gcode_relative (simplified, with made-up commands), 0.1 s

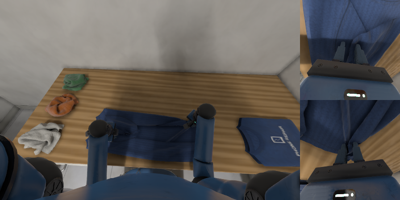R 438 -238 828, 19 1 -98, 68 73 13, 22. L 347 228 831, 25 0 -97, 97 0 25, 32. Base. Head 3 54. Camera 103 4 1530, 58 3 -81, 5 -100 0

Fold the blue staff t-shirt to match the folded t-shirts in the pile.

T1 G91 G1 X-12.0 Y-7.6 Z0.9 A0.0 B0.7 C0.0 S38.6
T2 G91 G1 X-13.9 Y0.9 Z-0.1 A0.4 B1.7 C-0.1 S31.6
